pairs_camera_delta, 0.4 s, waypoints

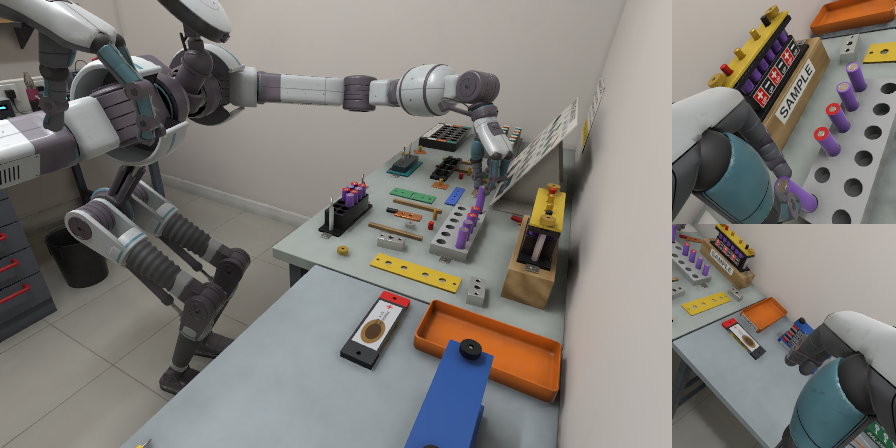R -302 -131 498, -2 87 49, 98 11 -16, 119, tips 21 -14 152, 30 130 154, 6 130 155. L 381 -98 997, -2 87 49, -36 -46 81, 5, tips 21 -39 153, 24 -75 155, 9 -54 85. Base. Camera 1296, 2 -87 -49

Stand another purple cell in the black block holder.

R: position x=+0 y=+0 z=+0 thumb thumb_x=+0 thumb_y=+0 thumb_z=+0 | L: position x=-49 y=-51 z=-31 rotation rx=+0.9 ry=+0.3 rz=+0.1 grip=-5 thumb thumb_x=+2 thumb_y=-13 thumb_z=-4 index index_x=+2 index_y=+12 index_z=-4 middle middle_x=+0 middle_y=+0 middle_z=-5 | base forward=+0 left=+0 turn_left=+0.0
